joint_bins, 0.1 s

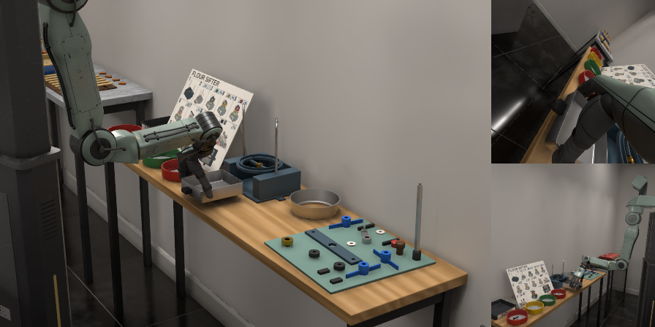R joints 20 2 92 37 -83 -94, 522 -32 53, 19 -8 -98, 37 93 0, 115, tips 20 -18 144, 27 132 146, 6 128 148, -16 127 145. Torso joints 766. Base. Camera -1207 -1512 966, 75 56 -35, 60 -80 0

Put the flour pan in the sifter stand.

128 130 125 128 129 128 253 129 127 128 129 127 129 128 128 128 128 128 128 128 128 128 128
